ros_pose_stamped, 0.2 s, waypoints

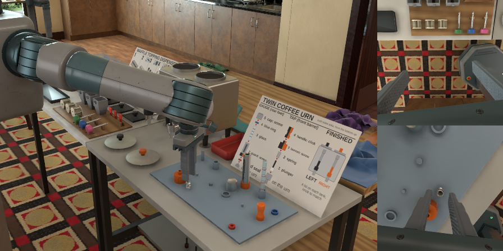R 462 -410 63, 0 0 -100, -97 -25 -1, 34. L 420 472 431, 0 0 -100, 0 -100 0, 128. Base. Camera -402 -1267 790, 65 64 -41, 71 -71 1
right_pose: {position: {x: 0.4625, y: -0.4095, z: 0.0625}, orientation: {x: -0.791, y: 0.612, z: 0.000, w: 0.003}}
right_gripper: {position: 0.0337}
left_pose: {position: {x: 0.4199, y: 0.4717, z: 0.4315}, orientation: {x: -1.000, y: -0.001, z: 0.001, w: 0.000}}
left_gripper: {position: 0.1280}
base: {forward: 0.0000, left: 0.0000, turn_left: 0.000}

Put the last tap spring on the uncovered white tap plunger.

right_pose: {position: {x: 0.4619, y: -0.4072, z: 0.0478}, orientation: {x: -0.791, y: 0.612, z: 0.000, w: 0.003}}
left_pose: {position: {x: 0.4199, y: 0.4715, z: 0.4316}, orientation: {x: -1.000, y: -0.001, z: 0.001, w: 0.000}}
